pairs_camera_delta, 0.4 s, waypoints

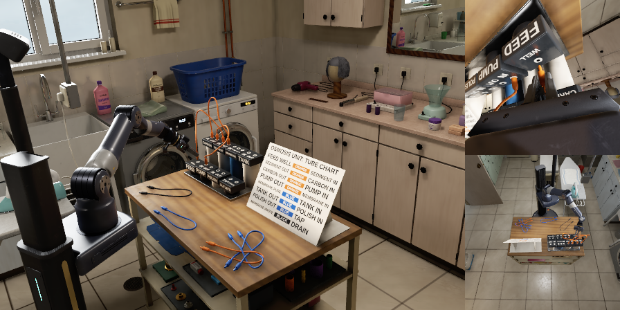R -190 -7 2228, 73 52 45, -29 -36 89, 13. Base. Camera 935, -6 -92 -37

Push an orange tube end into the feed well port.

position x=+0 y=+8 z=+4 rotation rx=+0.0 ry=+0.2 rz=-0.5 grip=-13 | base forward=+0 left=+0 turn_left=+0.0
